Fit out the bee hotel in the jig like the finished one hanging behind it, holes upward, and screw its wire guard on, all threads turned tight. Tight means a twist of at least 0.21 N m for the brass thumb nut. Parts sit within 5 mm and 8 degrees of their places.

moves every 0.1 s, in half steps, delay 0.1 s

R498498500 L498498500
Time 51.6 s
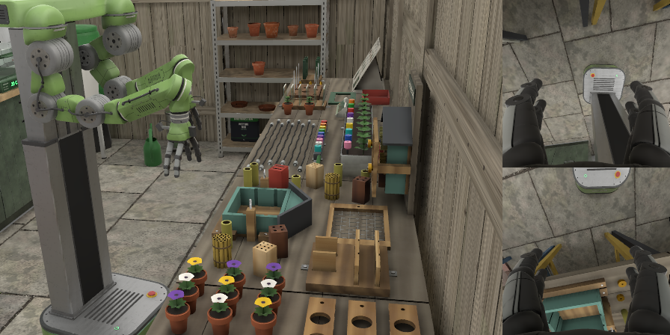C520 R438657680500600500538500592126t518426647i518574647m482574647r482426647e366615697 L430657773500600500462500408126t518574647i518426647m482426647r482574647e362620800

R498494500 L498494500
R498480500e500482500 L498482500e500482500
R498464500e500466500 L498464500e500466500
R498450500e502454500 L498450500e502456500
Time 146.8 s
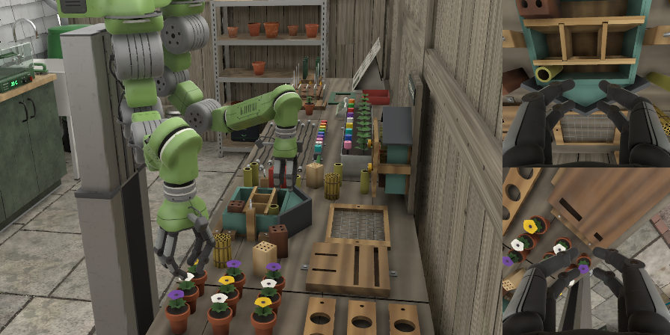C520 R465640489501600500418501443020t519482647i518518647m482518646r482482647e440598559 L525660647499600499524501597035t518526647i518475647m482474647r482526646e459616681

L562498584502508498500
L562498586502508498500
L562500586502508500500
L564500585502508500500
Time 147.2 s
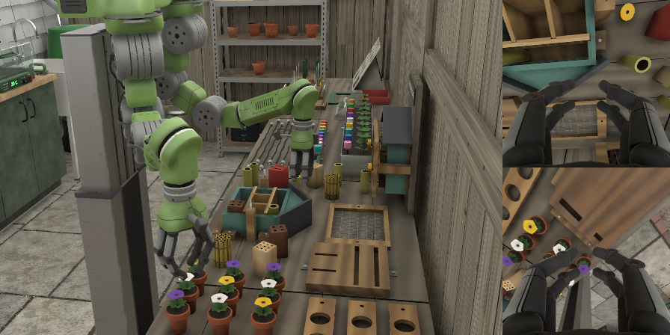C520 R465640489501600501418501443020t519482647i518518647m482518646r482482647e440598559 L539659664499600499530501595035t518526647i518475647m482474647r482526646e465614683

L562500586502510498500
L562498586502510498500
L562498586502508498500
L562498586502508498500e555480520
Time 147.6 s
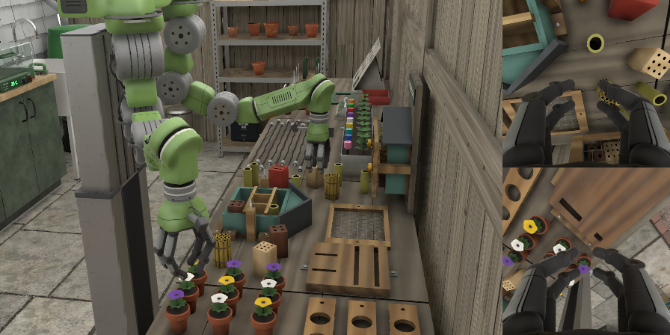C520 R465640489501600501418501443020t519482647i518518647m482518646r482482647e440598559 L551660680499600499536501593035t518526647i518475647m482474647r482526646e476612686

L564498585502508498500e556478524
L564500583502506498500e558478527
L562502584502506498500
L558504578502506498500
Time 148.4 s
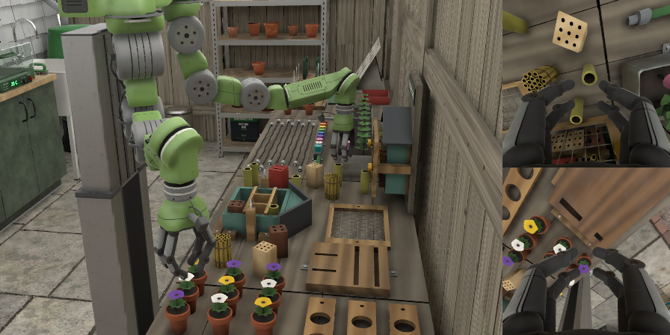C520 R465640489501600500418501443020t519482647i518518647m482518646r482482647e440598559 L573662709499600499543501590035t518526647i518475647m482474647r482526646e497604697

L501500504502500498500
hold
hold
hold
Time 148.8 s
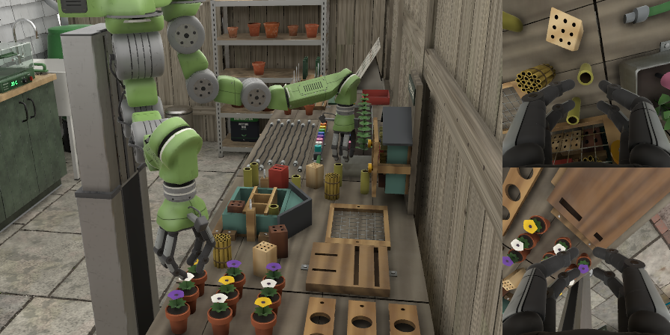C520 R465640489501600500418501443020t519482647i518518647m482518646r482482647e440598559 L573663709500600500543500590035t518526647i518475647m482474647r482526646e497604697

hold
hold
L498500498
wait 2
Li500499500
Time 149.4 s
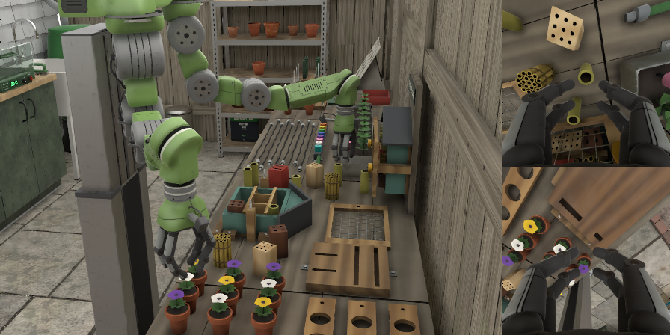C520 R465640489501600500418501443020t519482647i518518647m482518646r482482647e440598559 L573663709500600500543500590035t518526647i518475647m482474647r482526646e497605697

L498506500t500503500i500496500m500497500r500503500
L498516500
L498526500m500497500r500503500
L498534500
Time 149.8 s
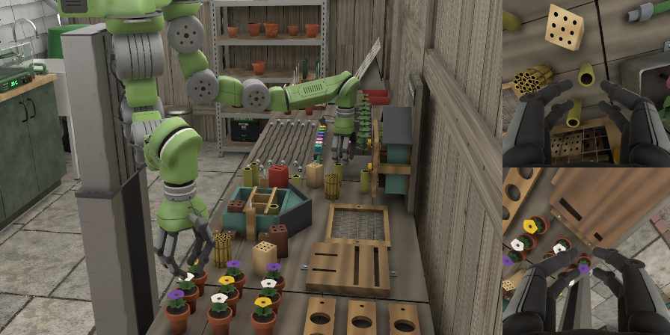C520 R465640489501600500418501443020t519482647i518518647m482518646r482482647e440598559 L573666709500600500543500590041t518528647i518472647m482472647r482528647e497606697

L496530501
L496520501
L498510500
hold
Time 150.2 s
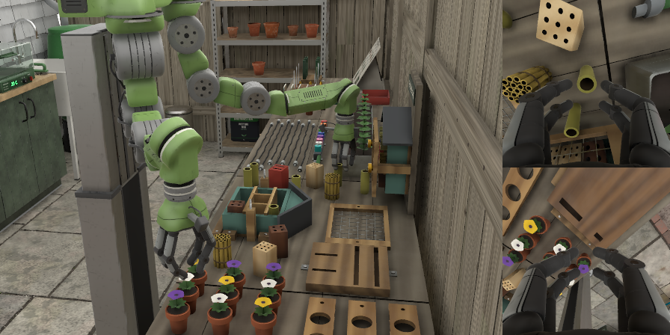C520 R465640489501600500418501443020t519482647i518518647m482518646r482482647e440598559 L573671709500600500543500590041t518529647i518471647m482471647r482529647e497608697

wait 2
Lt500494500i500506500m500506500r500495500
Lt500489500i500512500m500511500r500489500
Lt500497499i500504499m500504499r500496499
Lt500494498i500510497m500510497r500490497
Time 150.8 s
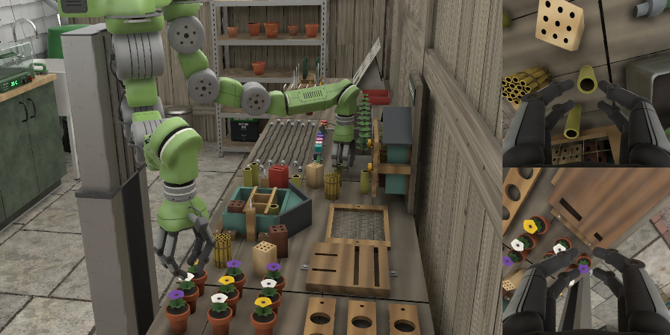C520 R465640489501600500418501443020t519482647i518518647m482518646r482482647e440598559 L573671709500600500543500590028t518522647i518478647m482478647r482522646e497608697

Lt500490496i500515494m500514495r500486495
Lt500488496i500516494m500515495r500485495
L498490502500498500500i500515495r500490497
L496476501500494500500t500488497i500516495m500505499r500495499
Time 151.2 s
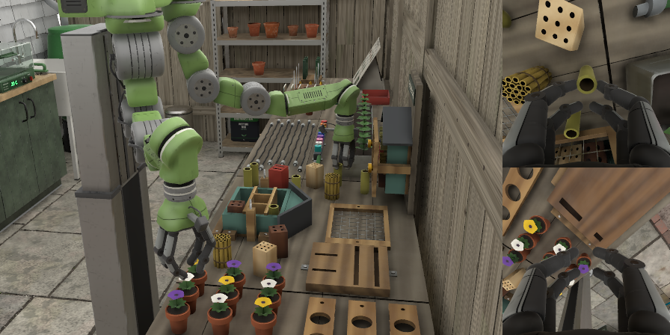C520 R465640489501600500418501443020t519482647i518518647m482518646r482482647e440598559 L573671709500600500542500591024t518520646i518480645m482492642r482509642e497607697

L493452497500484500500
L490426490500468500500
L479412476500456500500
L463416456500450500500
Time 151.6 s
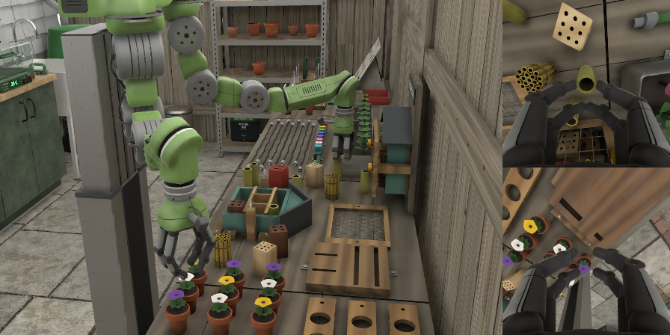C520 R465640489501600500418501443020t519482647i518518647m482518646r482482647e440598559 L572659707501600500526500596024t518520646i518480646m482493642r482507642e495605695

L449432439500448502500
L438452425498446502500
L432474416498446502500
Re502502500 L430490414498446502500e441508469
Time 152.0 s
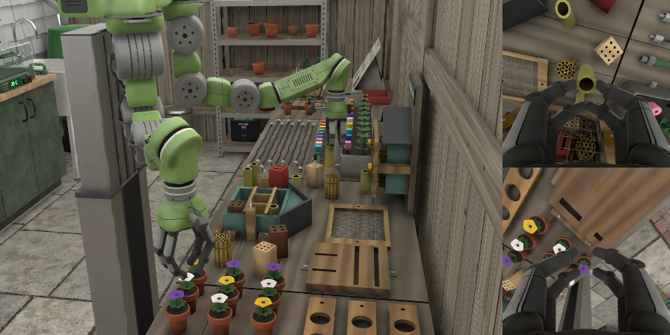C520 R465640489501600500418501443020t519482647i518518647m482518646r482482647e440598559 L561646693501600500488500599024t518520646i518480646m482493642r482507642e484606689

L428498414498446502500
L428500414498448502500
L428502414498448502500
L430502414498446500500
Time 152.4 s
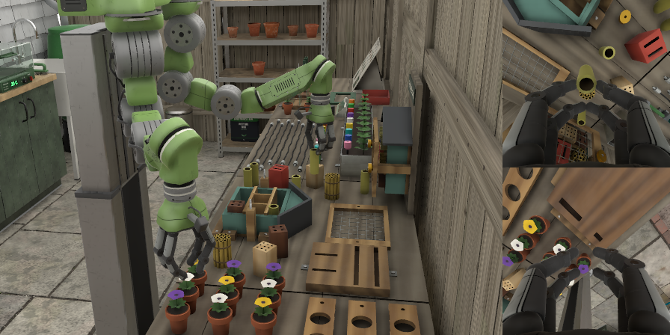C520 R465640489501600501418501443020t519482647i518518647m482518646r482482647e440598559 L546646675501600500451500587024t518520646i518480646m482493642r482507642e472609684

L429502412498446500500
L428502414498446502500
L428500414498446502500
L428500414498448502500
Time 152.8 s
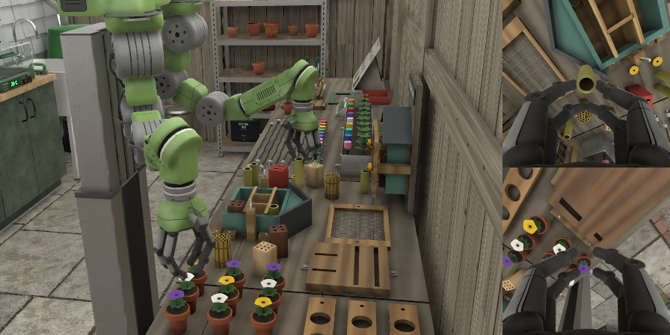C520 R465640489501600500418501443020t519482647i518518647m482518646r482482647e440598559 L529646654501600500418501557024t518520646i518480646m482493642r482507642e462612681

L430500416498450500500
L433500420498450500500
L444500434498458502500
L460502455498470502500
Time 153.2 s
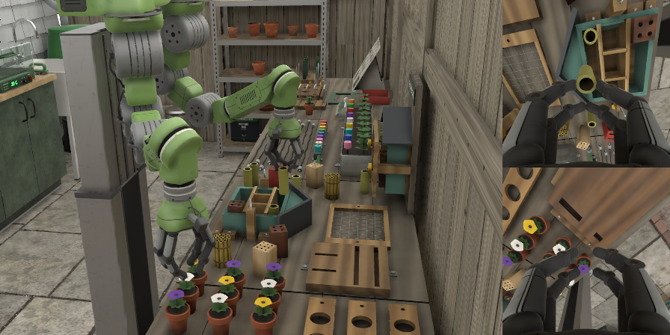C520 R465640489501600500418501443020t519482647i518518647m482518646r482482647e440598559 L515646637501600501403501525024t518520646i518480646m482493642r482507642e458611679

L477500476498484500500
hold
hold
hold
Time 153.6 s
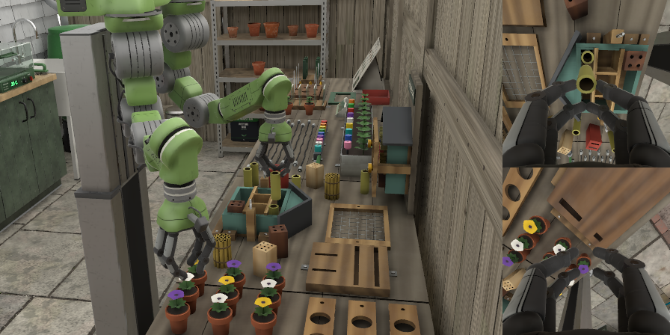C520 R465640489501600501418501443020t519482647i518518647m482518646r482482647e440598559 L513646633501600500402501518024t518520646i518480646m482493642r482507642e457612679

hold
L497504505500500502500
L497508507
L499512504498500502500e500502502
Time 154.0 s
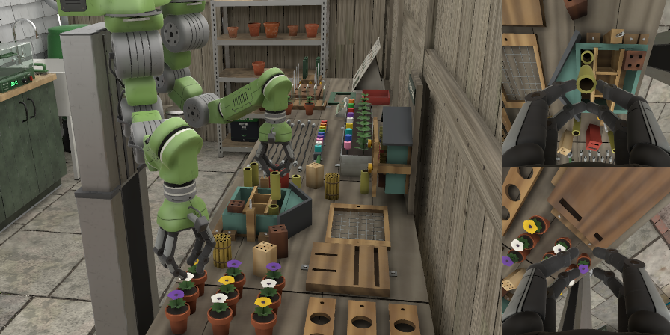C520 R465640489501600501418501443020t519482647i518518647m482518646r482482647e440598559 L513647634500600500402499518024t518520646i518480646m482493642r482507642e457612679

L499516504e498502502
L499520504e496506503
L498522502e495508503
L498526502
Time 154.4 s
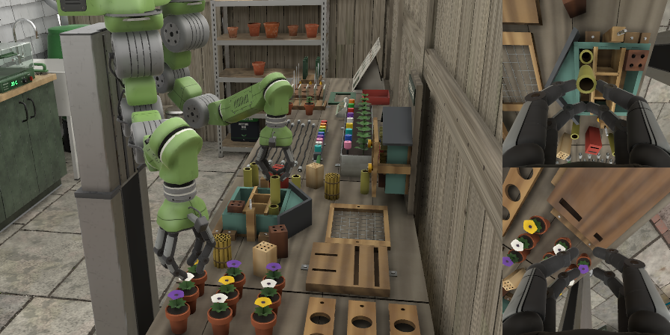C520 R465640489501600500418501443020t519482647i518518647m482518646r482482647e440598559 L513651634499600500402499518024t518520646i518480646m482493642r482507642e456613680

L498530502
L498536500
L498542500
L498544500
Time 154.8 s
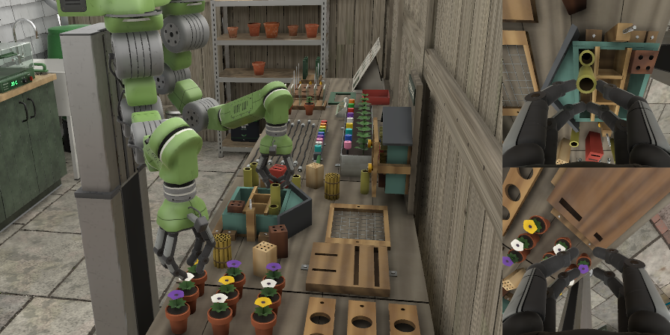C520 R465640489501600501418501443020t519482647i518518647m482518646r482482647e440598559 L513658634499600500402499518024t518520646i518480646m482493642r482507642e456618680

L498544500
L498536500
L498526500
L498518502
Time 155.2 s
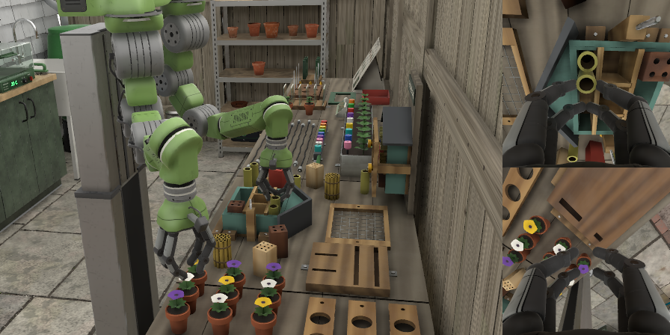C520 R465640489501600500418501443020t519482647i518518647m482518646r482482647e440598559 L513667633499600500402499518024t518520646i518480646m482493642r482507642e455622681

L498512502
L498504502
hold
hold
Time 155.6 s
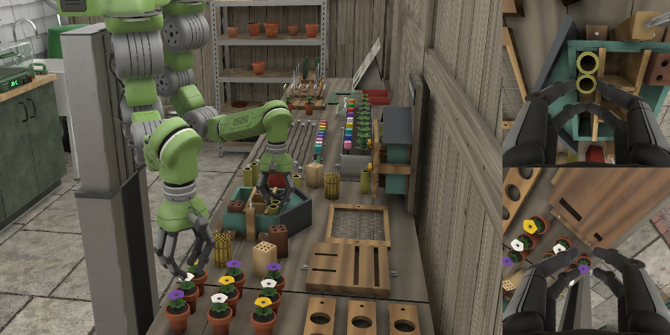C520 R465640489501600500418501443020t519482647i518518647m482518646r482482647e440598559 L513669633499600500402499518024t518520646i518480646m482493642r482507642e455623681

Lt500491497i500512497
Lt500497499i500504499m500501500r500499500
Lt500501500i500500499m500499500r500501500
Lt500502500i500499500
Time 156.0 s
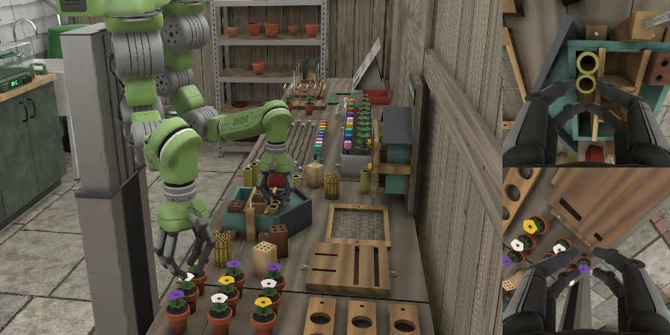C520 R465640489501600501418501443020t519482647i518518647m482518646r482482647e440598559 L513669633499600500402499518026t518520646i518478646m482493642r482508642e455623681

Lt500502500i500499500m500498500r500502500
Lt500503500i500499500m500497500r500503500
Lt500506500i500496499m500492501r500508501
Lt500506500i500496500m500488503r500512503
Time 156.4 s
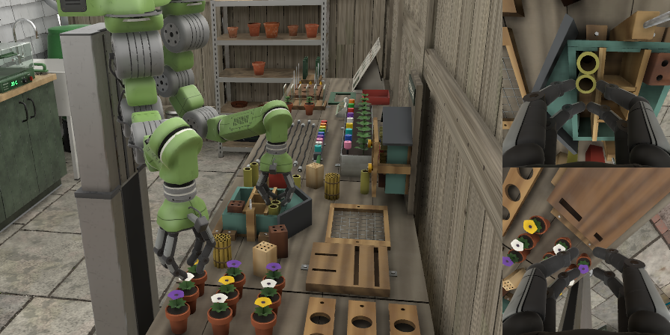C520 R465640489501600500418501443020t519482647i518518647m482518646r482482647e440598559 L513669633499600500402499518031t518523646i518476646m482489642r482511642e455623681

Li500497500m500488503r500512503
Lt500500501i500500501m500491503r500509503
L498496502m500494502
L498484502t500498500r500503501
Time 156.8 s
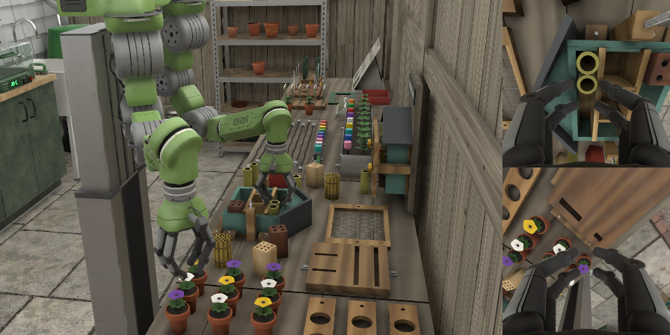C520 R465640489501600501418501443020t519482647i518518647m482518646r482482647e440598559 L513669633499600500402499518037t518527647i518474647m482477646r482523646e455623681

L504474507502502500500r500502501
L525474525502518500500
L551480549504534499500m500499500
L570488564505544497500
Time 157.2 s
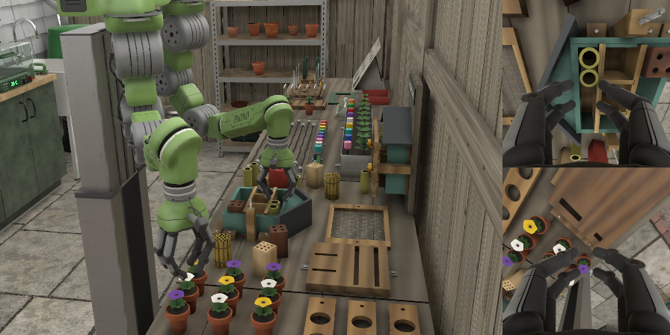C520 R465640489501600501418501443020t519482647i518518647m482518646r482482647e440598559 L518664638499600501405499530035t518525646i518474647m482475646r482525647e457620680

L579494570505550497500
L580496574505552497500
L580498574505554495500
L580498572505552493500
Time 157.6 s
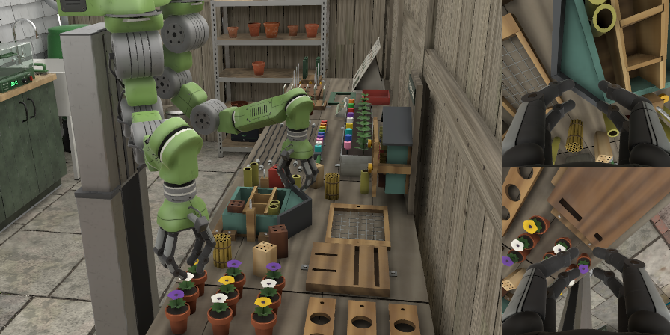C520 R465640489501600500418501443020t519482647i518518647m482518646r482482647e440598559 L536663654502600504423499564035t518525646i518474647m482475646r482525647e465616680

L580498572505552493500
L580498574503552493500
L580500574503554493500
L580500574503554493500
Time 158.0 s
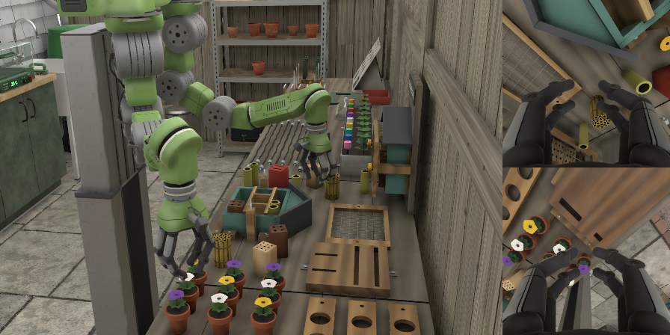C520 R465640489501600501418501443020t519482647i518518647m482518646r482482647e440598559 L553663669508600504453500588035t518525646i518474647m482475646r482525647e474614682

L582498573503552493500
L580498574502552491500e553480520
L580500572500552492500e554476524
L575500569500550492500e556476527
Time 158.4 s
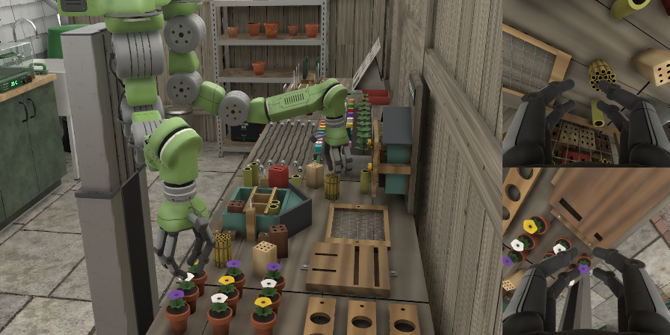C520 R465640489501600500418501443020t519482647i518518647m482518646r482482647e440598559 L571663684513599501490500600035t518525646i518474647m482475646r482525647e486610687

L570502564500546492500
L550504547501534494500
L532506528499522496500
L513504512
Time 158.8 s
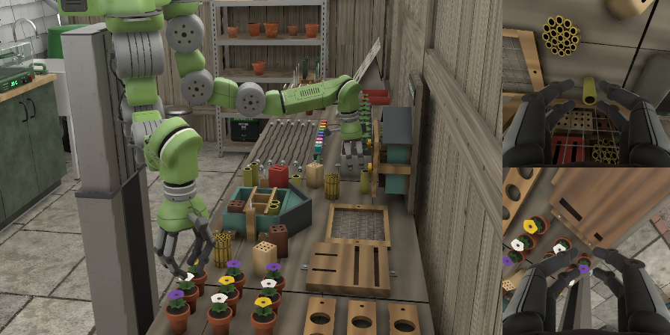C520 R465640489501600500418501443020t519482647i518518647m482518646r482482647e440598559 L583665695516599497516500599035t518525646i518474647m482475646r482525647e496606691

L503500504
L498498500500500498500
hold
L498500500t500503500i500497500m500497500r500503500
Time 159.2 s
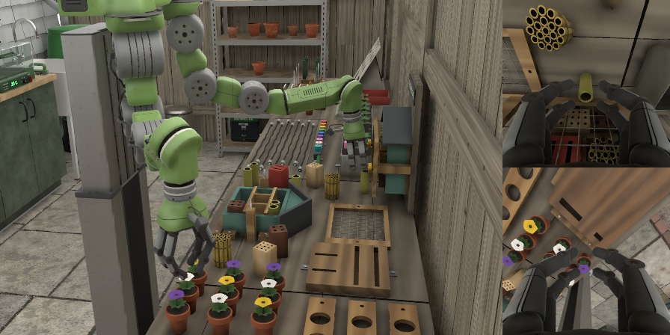C520 R465640489501600500418501443020t519482647i518518647m482518646r482482647e440598559 L583665695517599497517500598035t518525646i518474647m482475646r482525647e496606692

L500508502t500504500i500496500m500496500r500504500
L502516502
L502526500t500502500
L504534499
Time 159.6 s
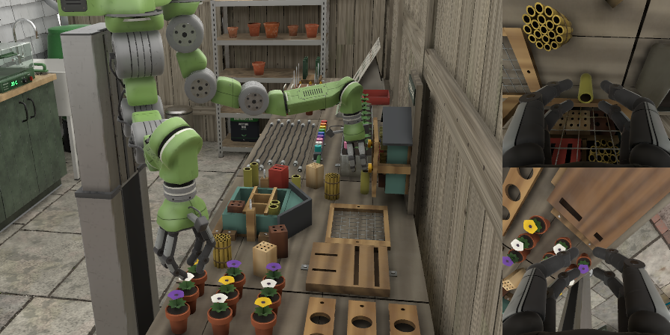C520 R465640489501600500418501443020t519482647i518518647m482518646r482482647e440598559 L584668695517599497517500598042t518529647i518471647m482471647r482529647e496607692

L504530499
L502520500
hold
hold
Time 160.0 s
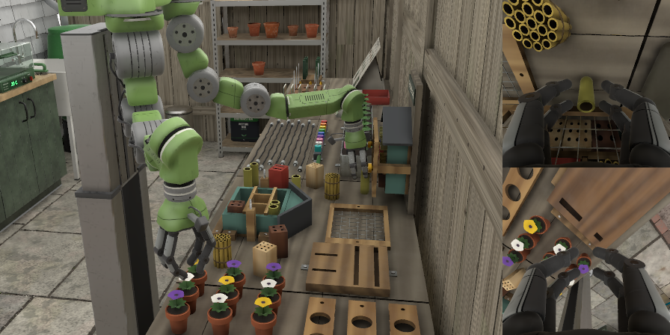C520 R465640489501600500418501443020t519482647i518518647m482518646r482482647e440598559 L585673694517599497517500598043t518530647i518471647m482471647r482529647e497608692

L498498502
hold
Lt500497500i500503500m500503500r500497500
Lt500492500i500509500m500508500r500491500
Lt500488500i500512500m500512500r500488500
